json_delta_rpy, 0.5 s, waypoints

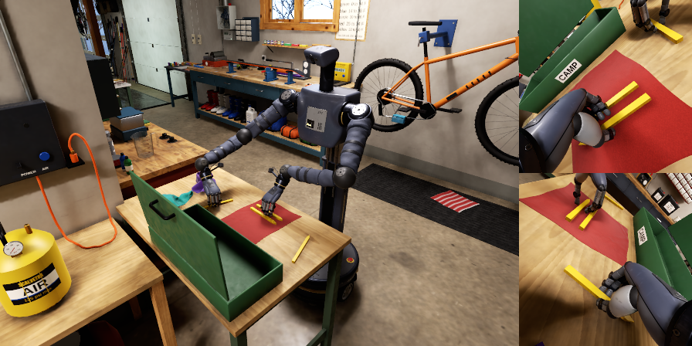R 609 -249 15, 0 -1 -100, 15 99 -1, 9, tips 16 32 124, 21 57 125, 4 55 126, -13 55 121, -28 53 109. L 461 3 19, 0 0 -100, -100 7 0, 24, tips 15 -27 125, 22 -67 125, 4 -66 125, -12 -67 122, -28 -69 109. Base. Camera 1371 953 926, -59 -66 -46, -74 68 -2

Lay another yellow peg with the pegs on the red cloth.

{"right": {"position": {"x": -0.3, "y": 0.5, "z": 7.8}, "grip": 0.00, "thumb": {"thumb_x": 0.8, "thumb_y": 14.4, "thumb_z": -4.8}, "index": {"index_x": -1.1, "index_y": -9.1, "index_z": -2.9}, "middle": {"middle_x": 0.2, "middle_y": -7.0, "middle_z": -2.9}, "ring": {"ring_x": 0.0, "ring_y": -0.2, "ring_z": 0.0}, "little": {"little_x": 1.0, "little_y": -2.0, "little_z": 0.0}}, "left": {"position": {"x": -0.2, "y": 0.4, "z": 6.9}, "thumb": {"thumb_x": -0.2, "thumb_y": -0.1, "thumb_z": 0.0}, "index": {"index_x": 0.0, "index_y": -0.1, "index_z": 0.0}, "middle": {"middle_x": 0.0, "middle_y": -0.2, "middle_z": 0.0}, "ring": {"ring_x": 0.0, "ring_y": 0.2, "ring_z": -0.1}, "little": {"little_x": 0.1, "little_y": 0.5, "little_z": 0.0}}}
